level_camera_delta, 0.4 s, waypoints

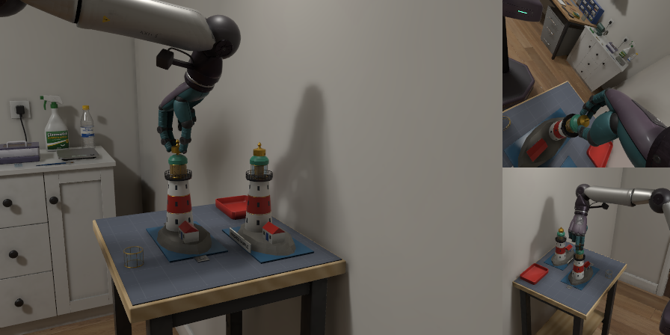R -149 153 890, 1 100 0, -74 1 68, 18, tips 15 30 124, 23 63 125, 6 63 126, -10 43 56, -22 41 51. Base. Camera 346, 0 22 98, 100 -1 0

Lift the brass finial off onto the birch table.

R500489500500460501485t498511497i499496499m500493497r500500500l501500500 B500500500
